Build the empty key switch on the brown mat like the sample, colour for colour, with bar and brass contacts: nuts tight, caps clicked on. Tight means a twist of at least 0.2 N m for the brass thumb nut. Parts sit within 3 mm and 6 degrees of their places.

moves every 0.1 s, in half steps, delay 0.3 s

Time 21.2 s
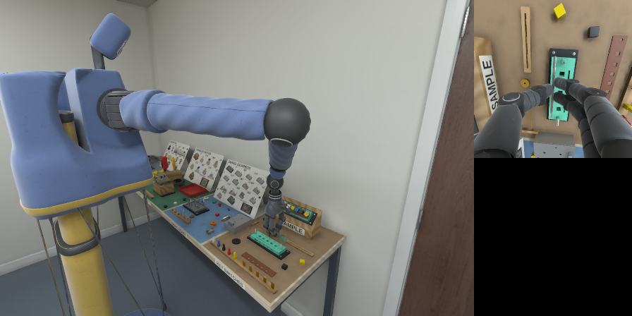C515 R547658493507600506425509435000t500490676i515510678m485510678e531516395

R493514501
Rt500516492i500487494m500487494
hold
Rt500517491i500486494m500486494
R496498498502500499500
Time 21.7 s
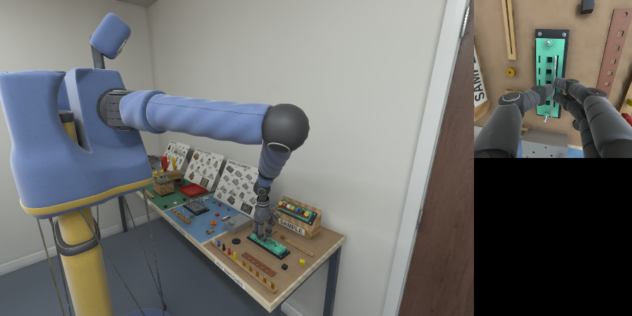C515 R538665493510599510425514435000t500490676i515510678m485510678e530519393

R493506495503500497500t500519490i500485493m500485493
R493510495503500497500
R495506497
R496504498
R496502498
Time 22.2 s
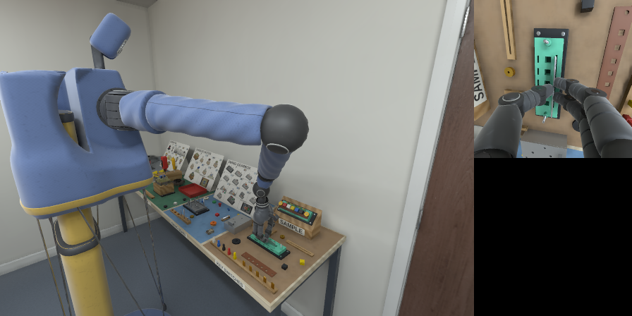C515 R537666493511599512425516435000t500490676i515510678m485510678e529519392

R495500497
R496498495
R497498497497500503500
R498498501489500509500
R501500507483500514500
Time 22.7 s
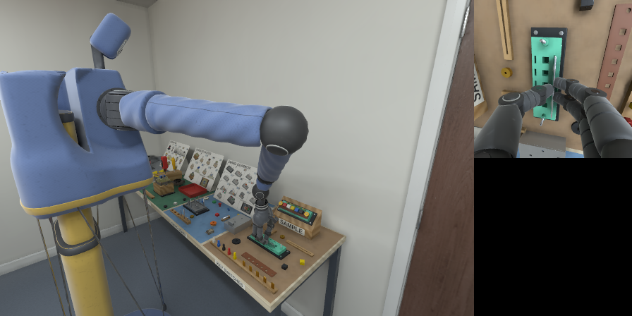C515 R536667492511599512425516435000t500490676i515510678m485510678e529520391

R505502509482500518500
R504502507482500518500
R502500506483500517500
R501498504488500510500e519494547
hold
